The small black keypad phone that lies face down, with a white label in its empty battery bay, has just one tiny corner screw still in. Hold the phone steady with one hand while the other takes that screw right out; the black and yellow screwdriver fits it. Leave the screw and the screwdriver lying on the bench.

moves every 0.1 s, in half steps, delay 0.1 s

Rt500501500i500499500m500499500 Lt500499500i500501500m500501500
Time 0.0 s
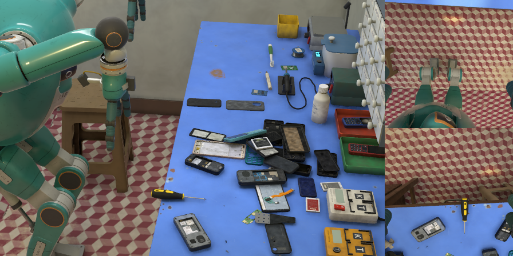C532 R461700568499600500510500599126t500425646i512574647m488574647e391667560 L465684678500600501490501401126t500575645i512426647m488426647e469640751

R501506502501500494500t500509500i500491500m500491500 L507508492500502497500t500491500i500509500m500509500
R503516503499500486500t500512500i500488500m500488500 L515520477498506491500t500488500i500512500m500512500
R501528502497500477500t500511499i500489499m500489499e452514492 L524534463497510487500t500489500i500511500m500511500
R503536503495500468500t500508499i500490499m500490499e438526491 L532544454495512484500t500492500i500511500m500511500
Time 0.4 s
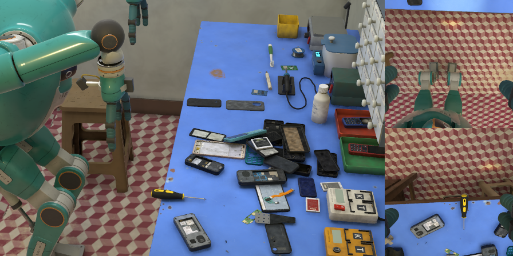C532 R461702568506600499511500599111t500435646i512563647m488563647e388667560 L467687675504600500486500401111t500565646i512436647m488436647e470641749

R505542506497500464500t500506500i500489500m500489500e431526494 L537548447495514481500t500494500i500511500m500511500
R502544509497500464500t500506500i500488500m500488500 L537550447495514481500t500494500i500511500m500511500
R498544507497500464500t500506500i500488500m500488500 L537548447495514481500t500494500i500511500m500511500
R499544506497500464500t500507500i500488500m500488500 L538548449495514481500t500493500i500511500m500511500
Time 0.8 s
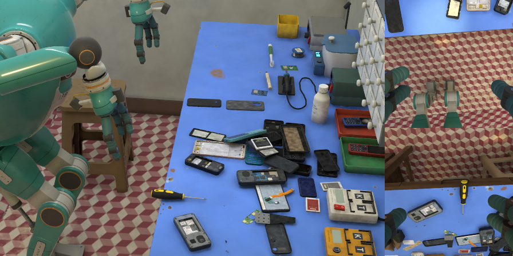C532 R462712570532595496511501599089t500444646i512550647m488550647e374673559 L476698663517598496476500403090t500557646i512449647m488449647e472645741

R501546504497498464500t500508500i500488500m500488500 L537550447494512479500t500492500i500510500m500510500
R505550503497498464500t500509500i500488500m500488500 L537550450494512479500t500492500i500504500m500504500
R506554501498498466500t500509500i500488500m500488500 L537548450495514481500t500491500i500503500m500503500
R509554498498498466500t500509500i500495500m500495500 L538550449495514481500t500496500i500500499m500500499
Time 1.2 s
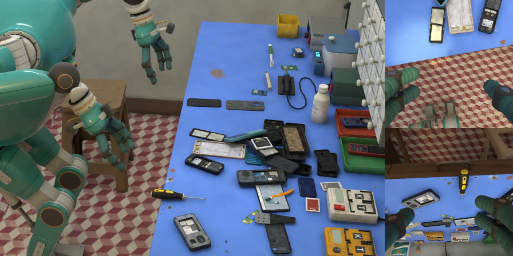C532 R464724571559580494510500600062t500455646i512534647m488534647e356681561 L485710650532594489465501406070t500546646i512459647m488459647e473652731

R507554497498498463500t500509500i500495500m500495500e451532516 L537550447495514478500t500495499i500508499m500508499
R503554497498498463500t500512500 L537550447495514478500t500499499i500501500m500501500
R496554501498498466500t500501500i500499500m500499500 L535550448495514481500t500495499i500503500m500503500
R494552505498498466500t500508498i500491498m500491498 L538550449495514481500t500498500i500498500m500498500
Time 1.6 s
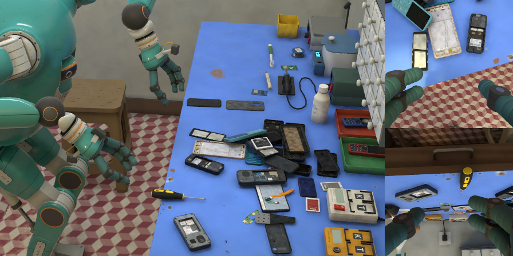C532 R465734570577564494509499600047t500465646i512530647m488530647e348687564 L493720640543589483456503410062t500542645i512463646m488463646e473657725

R490550510497500464500t500505500i500498500m500498500e450606537 L538550449495514481500e495530465
R490548516497502464500 L538550449495514481500
R492546519495502465500t500505500i500498500m500498500 L538550449494514479500
R499546521495502465500t500501500i500502500m500502500 L538550449494514479500
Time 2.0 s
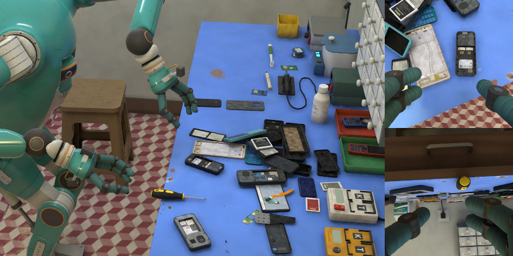C532 R464744573591540493509498600039t500470645i512527646m488527646e337710572 L501731628553581475448507415062t500540645i512462646m488462646e472664717

R506546523496502467500e486630591 L538550449495514481500
R513544526496502467500 L537550450495514481500
R515538522495504471500 L532544456495512484500
R514530517495502478500 L525534467496508488500
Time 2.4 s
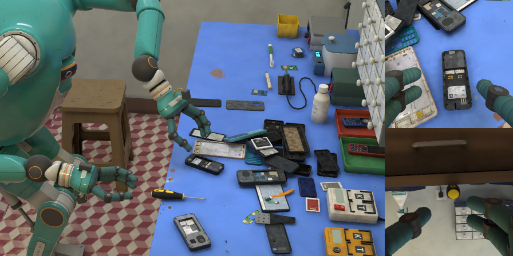C532 R466752578598515490511499599039t500471645i512528646m488528646e334739591 L509742616560572466440513421062t500540645i512461646m488461646e470675709

R509518511497500487500 L515520480498506491500
L505508491
L502500499499500498500
hold
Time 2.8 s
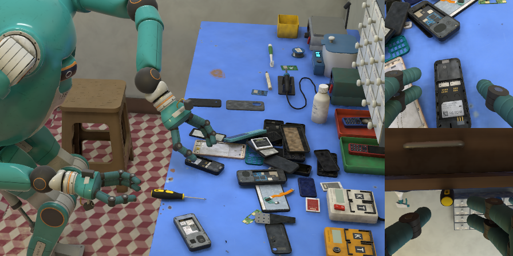C532 R468755580599506489511500599040t500471645i512528646m488528646e336747598 L512745613563568462438515423062t500540645i512461646m488461646e468681705

Lt500499500i500501500m500501500
R506500498t500503500i500498500m500498500 L502504499t500497500i500502500m500502500
R515500496t500511497i500492498m500492498 L502510499t500489498i500508499m500508499
R527500491t500503500i500498500m500498500 L503518497t500496500i500503500m500503500
